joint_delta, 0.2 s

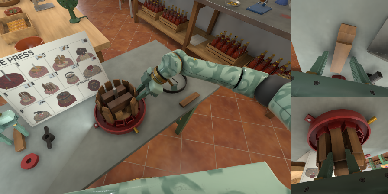R joints 64 33 -75 95 -111 65 126, 465 -24 129, 1 63 -77, -100 3 0, 29. L joints 29 44 -7 60 97 -134 -117, 384 519 19, -28 -15 -95, 47 -88 0, 54. Torso joints 386. Base. Camera 122 -10 592, 57 -8 -82, -13 -99 0

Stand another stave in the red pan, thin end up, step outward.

R488497498487500489490471 L502499499498497502498500 B500500500
